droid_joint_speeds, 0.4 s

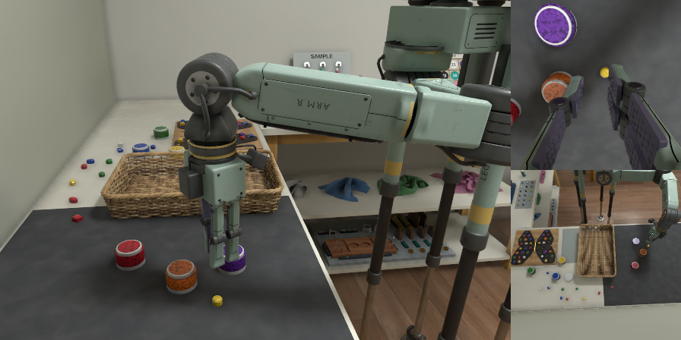R joints -67 96 82 98 82 97 137, 718 157 93, -1 0 -100, -20 98 0, 27. Torso joints 610. Base. Camera 868 635 437, -37 -84 -40, -92 40 0

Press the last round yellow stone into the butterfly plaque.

[-0.02, -0.10, 0.12, -0.03, 0.12, -0.11, -0.01, 0.78, 0.000, 0.000, 0.000, 0.000]
